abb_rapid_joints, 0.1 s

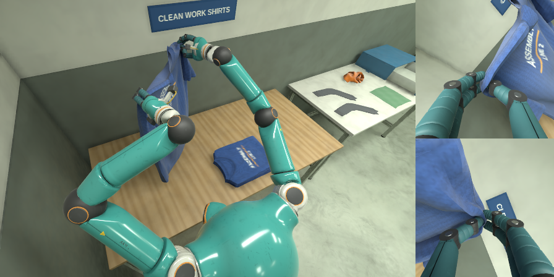R joints 120 44 -49 50 61 -53 43, 735 -136 707, 96 26 -14, 22 -33 92, 0, tips 0 -9 146, 12 3 147, -12 4 148. L joints 135 60 -57 106 -122 104 -76, 467 132 701, 97 13 -20, -9 -59 -80, 0, tips 0 6 146, 12 -5 147, -12 -4 147. Torso joints 475. Base. Camera -67 221 1099, 54 -35 -76, -50 -86 4
T_ROB_R: MoveAbsJ [119.7,44.4,-48.8,49.6,61.2,-52.6,43.0], vmax, fine, tool0;
T_ROB_R: g_MoveTo 0.0;
T_ROB_R: Set_thumb [0.0,-8.8,145.9];
T_ROB_R: Set_index [11.5,2.7,147.2];
T_ROB_R: Set_middle [-11.5,3.9,147.6];
T_ROB_L: MoveAbsJ [135.5,60.4,-56.9,105.5,-121.5,104.4,-75.5], vmax, fine, tool0;
T_ROB_L: g_MoveTo 0.0;
T_ROB_L: Set_thumb [0.0,5.6,146.3];
T_ROB_L: Set_index [11.5,-4.9,147.2];
T_ROB_L: Set_middle [-11.5,-3.9,147.3];
Set_torso [475.4];
Set_base [0.0,0.0,0.0];

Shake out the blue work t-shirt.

T_ROB_R: MoveAbsJ [119.7,44.5,-48.8,49.9,61.1,-52.7,43.2], vmax, fine, tool0;
T_ROB_R: Set_thumb [0.0,20.7,127.6];
T_ROB_R: Set_index [11.5,-20.3,133.8];
T_ROB_R: Set_middle [-11.5,-20.1,133.9];
T_ROB_L: MoveAbsJ [135.5,60.4,-56.9,105.6,-121.5,104.5,-75.5], vmax, fine, tool0;
T_ROB_L: Set_thumb [0.0,-24.7,126.1];
T_ROB_L: Set_index [11.5,17.8,134.0];
T_ROB_L: Set_middle [-11.5,20.1,133.4];
Set_base [1.0,1.7,4.1];
